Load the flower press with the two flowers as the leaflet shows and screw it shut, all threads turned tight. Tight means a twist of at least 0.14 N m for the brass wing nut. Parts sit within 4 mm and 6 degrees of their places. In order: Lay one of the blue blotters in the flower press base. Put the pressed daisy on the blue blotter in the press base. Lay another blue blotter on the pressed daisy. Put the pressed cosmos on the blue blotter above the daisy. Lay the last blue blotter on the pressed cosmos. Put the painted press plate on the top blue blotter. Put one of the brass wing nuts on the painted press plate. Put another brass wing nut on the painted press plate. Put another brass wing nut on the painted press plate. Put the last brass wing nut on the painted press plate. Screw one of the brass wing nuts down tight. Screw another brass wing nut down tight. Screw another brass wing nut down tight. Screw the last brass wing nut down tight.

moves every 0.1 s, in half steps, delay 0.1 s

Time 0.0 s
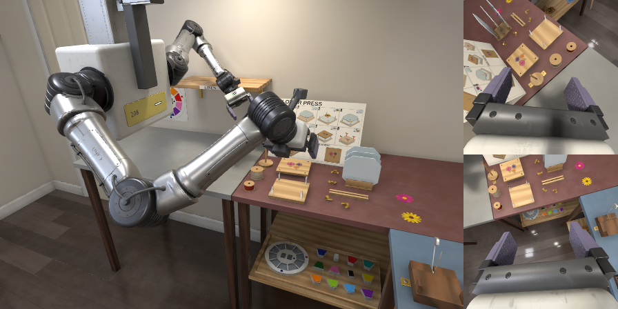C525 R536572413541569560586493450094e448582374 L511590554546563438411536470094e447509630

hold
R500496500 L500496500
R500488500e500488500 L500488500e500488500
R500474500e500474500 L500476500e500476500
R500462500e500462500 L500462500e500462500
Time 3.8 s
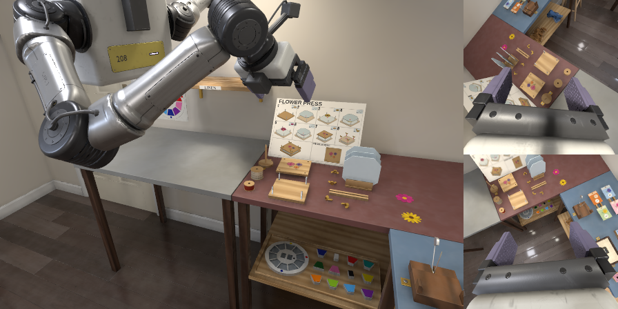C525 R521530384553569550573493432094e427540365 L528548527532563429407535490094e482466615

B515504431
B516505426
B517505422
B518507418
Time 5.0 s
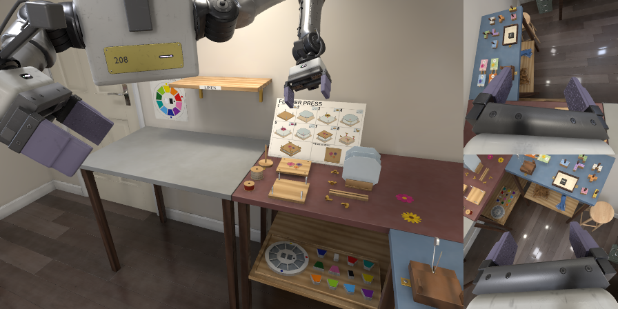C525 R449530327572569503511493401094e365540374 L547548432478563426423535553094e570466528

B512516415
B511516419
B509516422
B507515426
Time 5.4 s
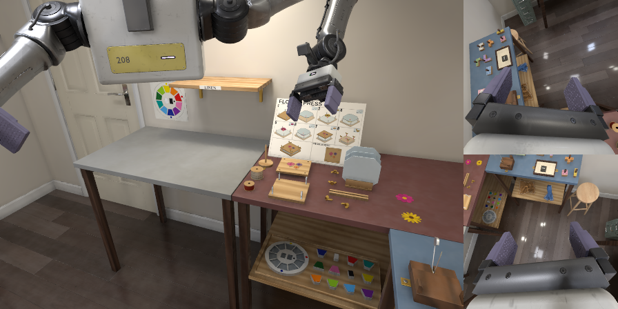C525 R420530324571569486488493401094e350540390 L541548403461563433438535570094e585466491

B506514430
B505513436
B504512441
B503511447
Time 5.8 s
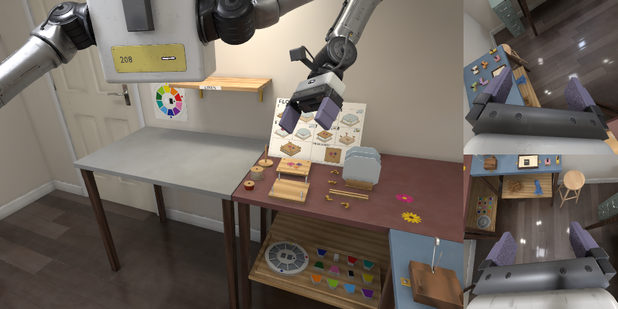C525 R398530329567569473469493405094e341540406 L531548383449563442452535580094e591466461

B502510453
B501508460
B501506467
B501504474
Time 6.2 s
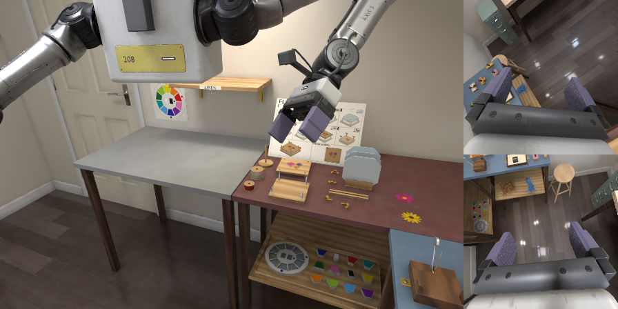C525 R384530334564569465458493409094e337540418 L523548373443563448462535585094e591466443

B500503482
B500502489
B500501495
B500501495
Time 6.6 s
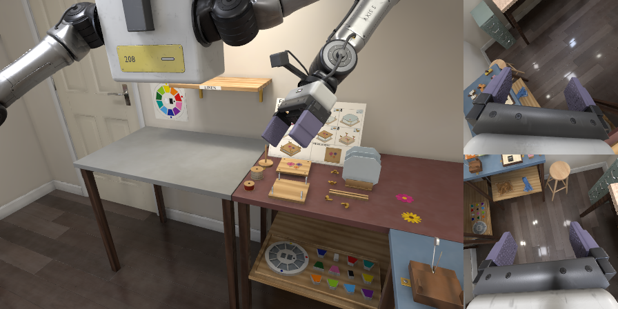C525 R380530336562569463455493411094e335540422 L520548369441563450465535587094e591466437

B500502489
B500504481
B500506473
B500507466
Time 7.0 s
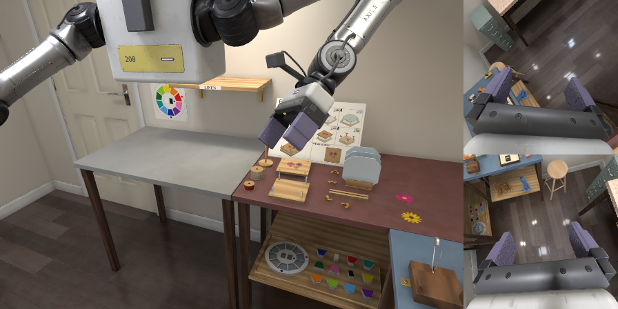C525 R375530339560569460451493413094e335540427 L516548366438563453469535588094e591466430

B500508459
B500509453
B500511446
B499513441
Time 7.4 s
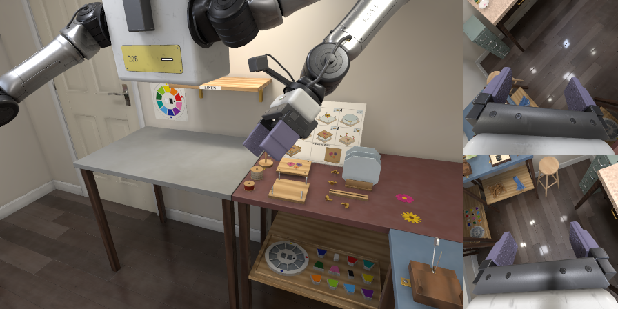C525 R361530349555569452440493421094e333540441 L505548357433563462481535592094e587466411

B498515435
B497516430
B497517425
B496518422
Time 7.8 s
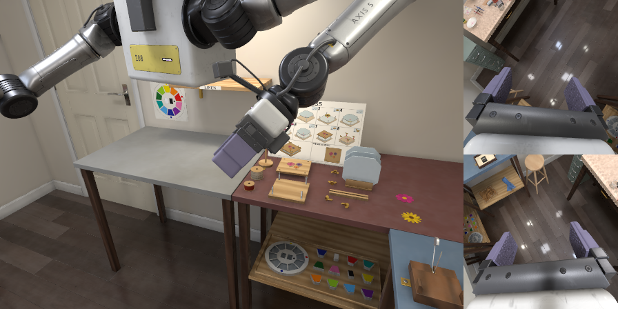C525 R345530367544569443425493434094e336540463 L488548347427563476499535594094e579466383

B494519418
B492519416
B491519413
B489519412
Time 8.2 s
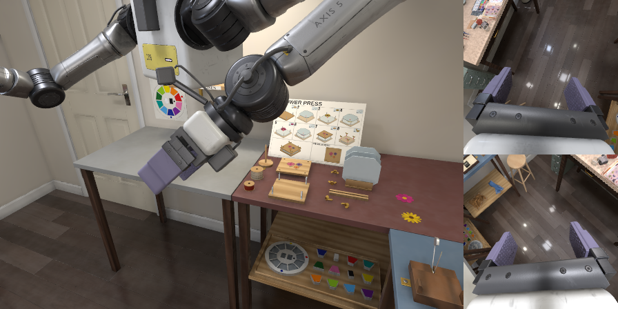C525 R333530394529569434412493454094e346540489 L466548340423563494522535591094e564466354

B488519411
B487519411
B486518411
B484516412
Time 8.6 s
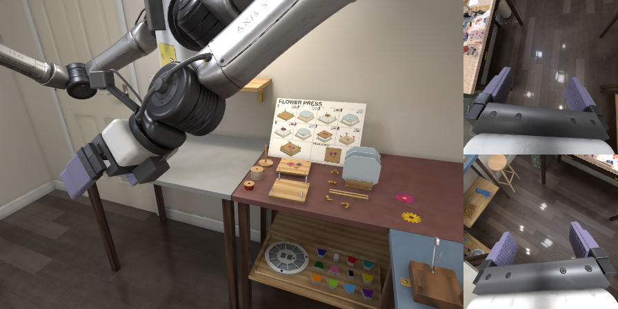C525 R328530427512569428403493478094e365540516 L443548341424563513544535582094e541466330

B484515414
B484513416
B484511419
B485510422
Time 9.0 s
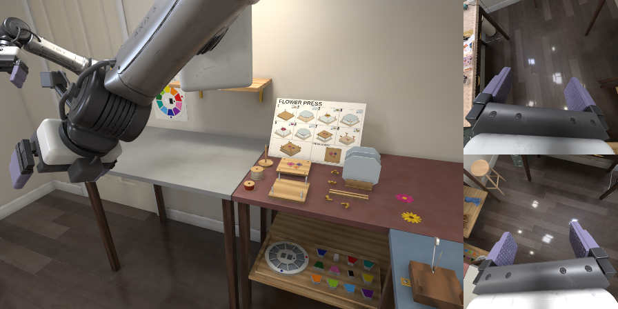C525 R333530461494569428400493502094e390540538 L424548350429563531563535569094e516466315

B486509427
B486507431
B487505437
B488504442
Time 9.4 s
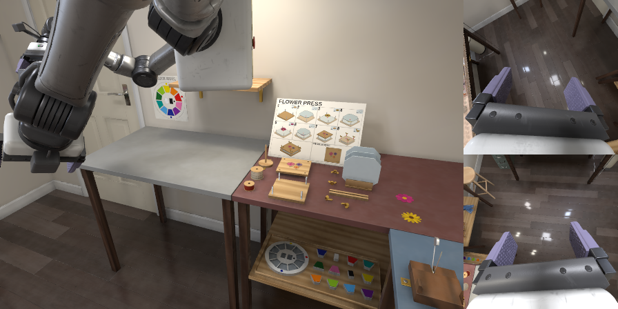C525 R342530488480569430403493521094e414540553 L410548361437563545575535556094e493466309

B490503448
B491503454
B493502461
B494501468
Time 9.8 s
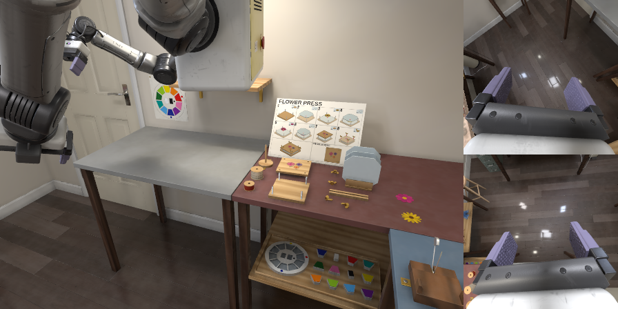C525 R352530506471569434406493534094e432540560 L402548371444563553582535545094e477466308

B495501476
B497501483
B498500491
B499500495
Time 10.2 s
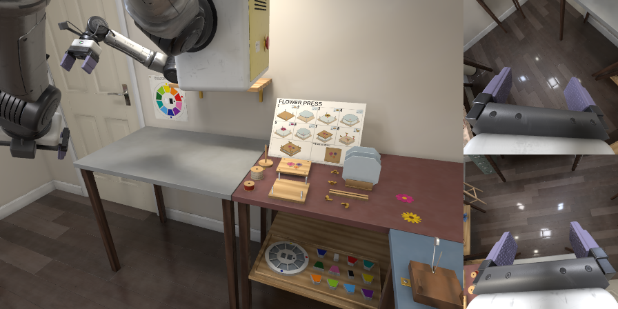C525 R356530513467569435408493539094e439540563 L399548376447563556584535540094e471466309

B499500494
B498500488
B496501480
B494501472
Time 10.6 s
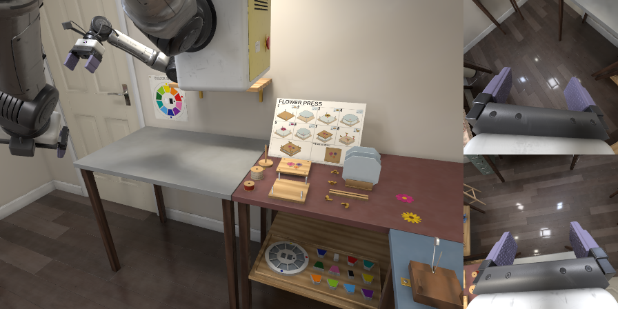C525 R359530518465569437410493542094e443540564 L397548379448563558586535538094e467466309

B493500464
B492500457
B490501451
B488501445
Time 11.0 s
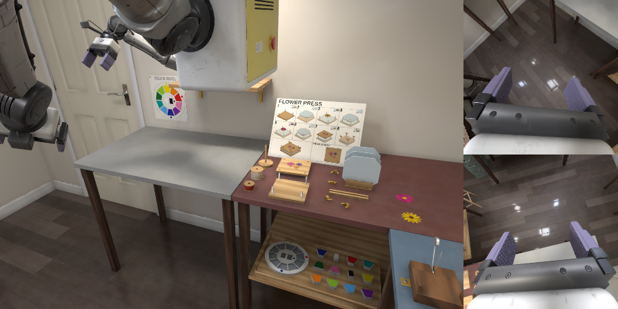C525 R371530532458569441415493553094e460540569 L392548390455563563589535527094e454466313

B487500439
B485499434
B484498429
B482497425
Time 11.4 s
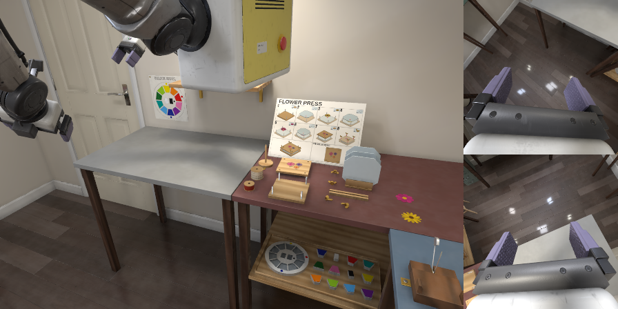C525 R394530552448569450426493567094e488540571 L388548408468563570593535510094e435466321

B482496421
B481495417
B480493415
B479491413
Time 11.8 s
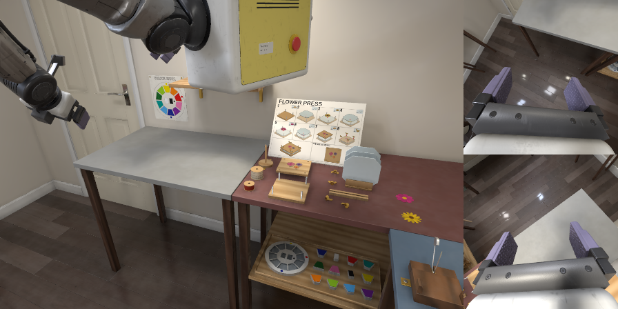C525 R428530572437569463444493583094e525540569 L390548433485563576593535489094e415466338

B479490412
B480489411
B481488411
B482487411
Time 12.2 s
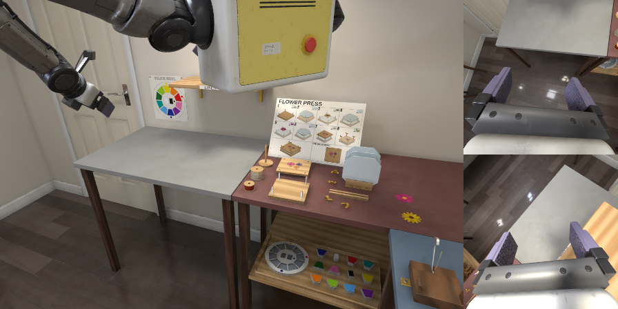C525 R472530585430569480467493594094e564540558 L400548461505563577587535466094e400466362

B483486413
B485485415
B486485417
B488485420
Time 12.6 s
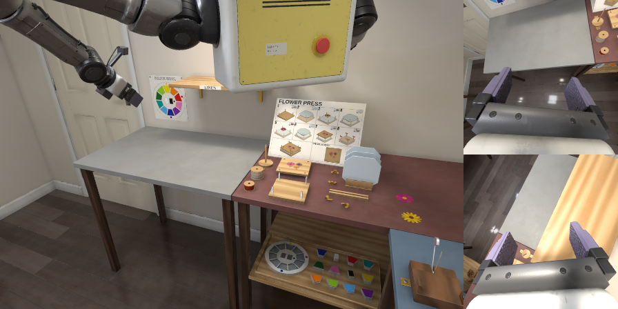C525 R517530589428569498491493599094e600540541 L416548486523563574576535445094e392466391

B490485424
B491486428
B492487433
B494488439
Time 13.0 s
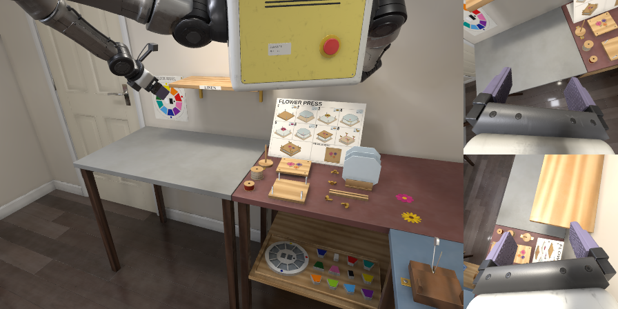C525 R555530586429569513511493599094e626540521 L435548506538564567563535431094e392466418

B495489445
B496490450
B497491456
B498493464
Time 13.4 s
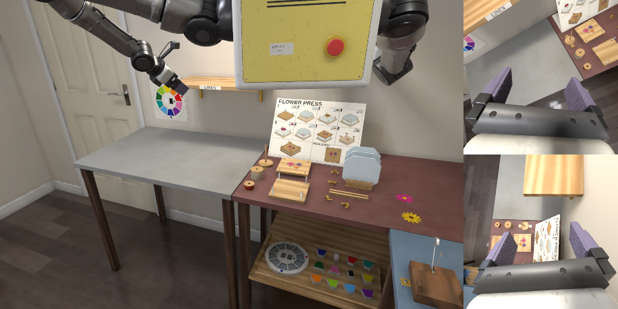C525 R581530580431569523526493596094e642540505 L451548518548563561552535422094e395466437

B499495471
B499496478
B499497486
B500499494
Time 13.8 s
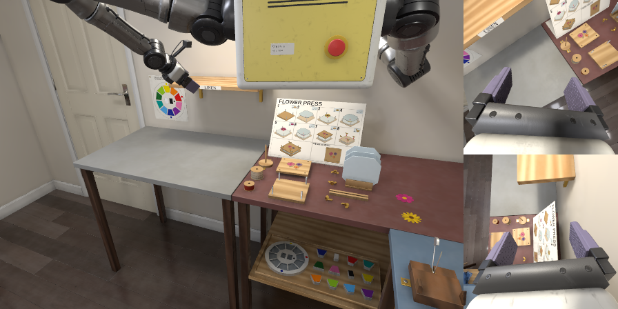C525 R593530576433569528532493594094e648540497 L459548523552563558547535419094e398466446

hold
hold
hold
hold
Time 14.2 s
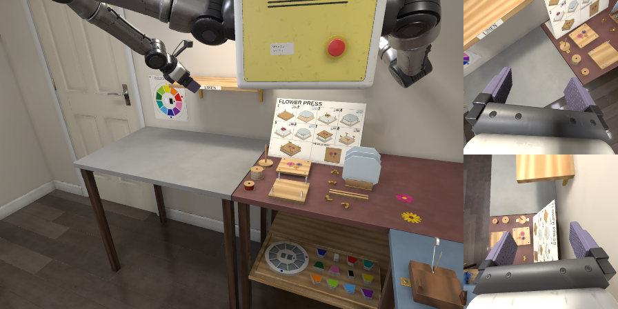C525 R593530576433569528532493594094e648540497 L459548523552563558547535419094e397466446

hold
hold
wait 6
Le502494506
hold
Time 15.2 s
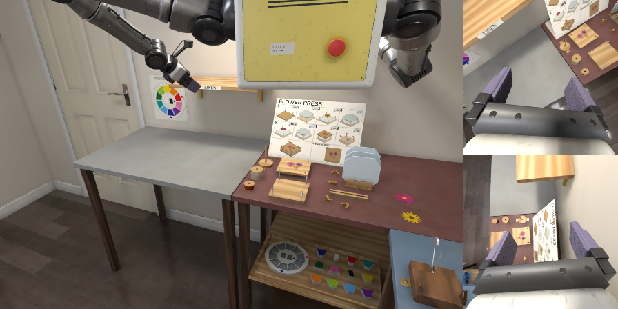C525 R593530576433569528532493594094e649540497 L459548523552563558547535419094e398466446

hold
hold
R508516472500504503460 L521518487498516494460e492520512
R518534442497510505460 L544538475494532490460e484550522
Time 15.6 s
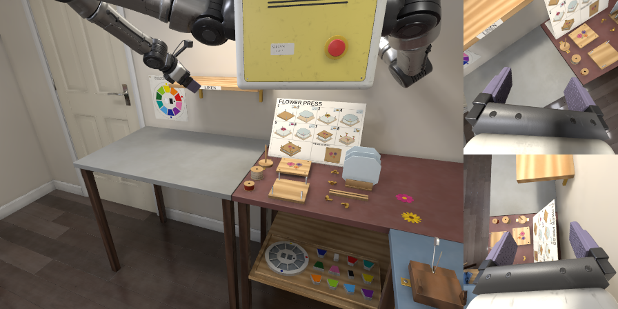C525 R593530576433569528533493594094e649541496 L459548523552563557546535419094e397466447

R527558413495516507460 L564570460487548482460e477588541
R531568404495518510500 L574596454480558477500
R531578399495518510460 L576604453473558476460
R531582401497520508460 L567600455467546481460
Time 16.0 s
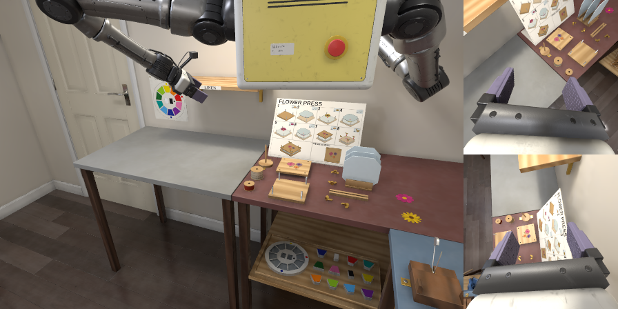C525 R599542558433566534543498590076e659554474 L472563516575559530521522405078e393486459

R529584403495520507460 L561606460465514493466
R529580408495520504465e523536368 L553604467470482508500
R522560431497514503500 L537576478481472514500
R513536460498508501500 L519544491492478509500
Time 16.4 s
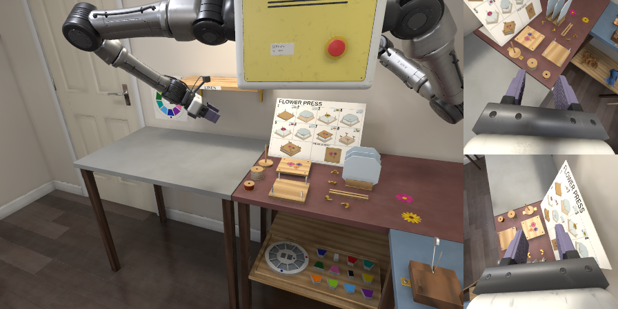C525 R606558539436565542556502583040e665561449 L484583509579560513516500401042e396500476

R507520478498504501500 L510524499498484504500
R507520481498504501500 L510522496498486504500
R507522478497504500500 L508524493498488507500
R507520481499504498500 L506524495499488508500
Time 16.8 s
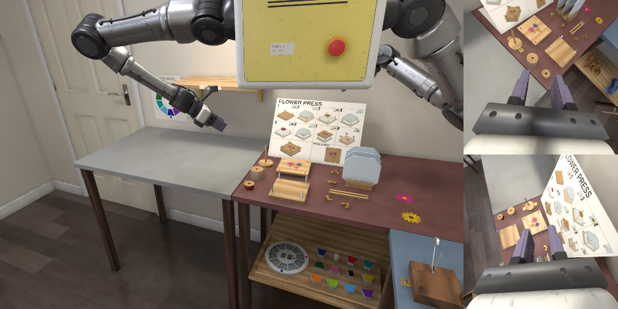C525 R607563533437564543559503581028e666562442 L487589508575563521528498404040e397504479

R506518479500506500500 L509524498499488508500e511518525
R507520478 L512524495498488507500
R511528470498506501500 L512526495498486507500
R521552445497512500500 L513538491497480508500
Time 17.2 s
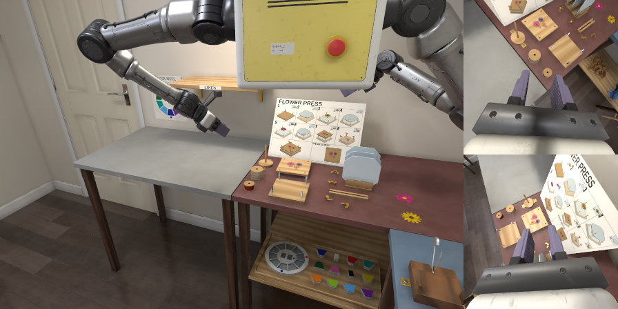C525 R609567529438564545561504579028e667562435 L489594507569567526536499407040e399508484

R527578415496520498500 L516540491499478508500
R529592403495522497500 L512526492500486506500
R529590406496520495500e485484373
R529588411496518493500e478482384
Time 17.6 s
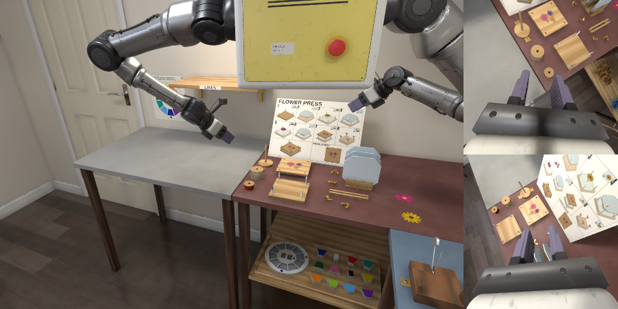C525 R615583513446567551571505570028e667559410 L492600506562571533547500412040e401514488

R528584417498516491500e477480398
R524568434499512490500e480482425
R516548457499508493500e485488452
R507524481499504496500
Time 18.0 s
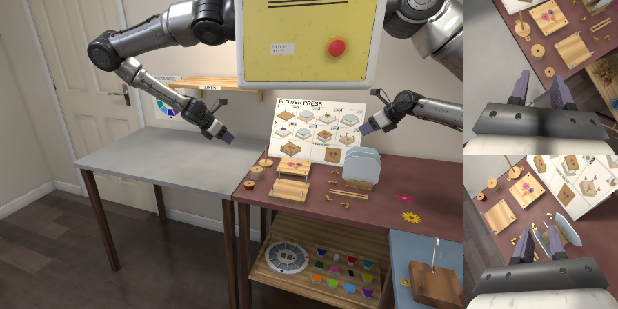C525 R620598497455570555578501562028e663555393 L492600506562571533547500412040e401514488

R503508495
L500502500
hold
L500500500
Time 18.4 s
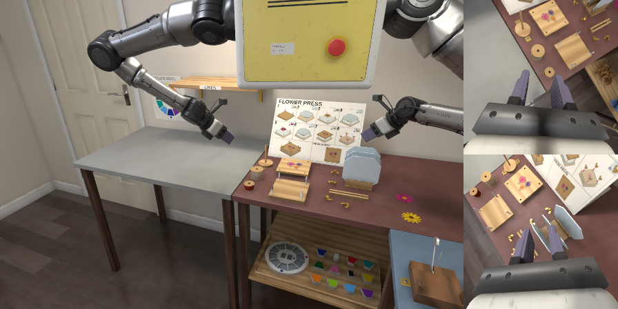C525 R621600496456571556579500561028e663555392 L491600506562571533547500412040e401514488

R498502504500494500500
R498506510502478499500
R499512517503462497500
R500526524503448497500
